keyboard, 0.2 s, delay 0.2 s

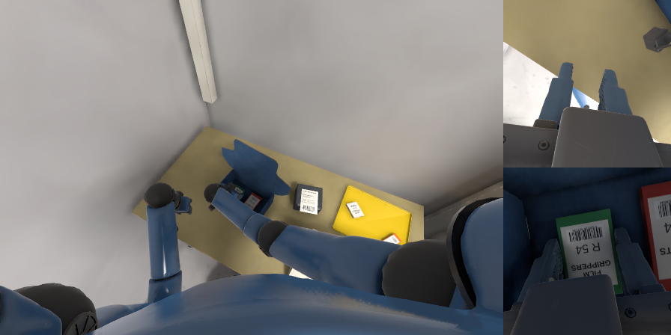R -77 870 435, 31 84 43, 81 0 -59, 55. L -263 723 284, 0 98 18, 100 0 1, 30. Base. Head -6 56. Camera 1759, 0 83 56, 100 0 0

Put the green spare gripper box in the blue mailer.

R> a1 f1 z12
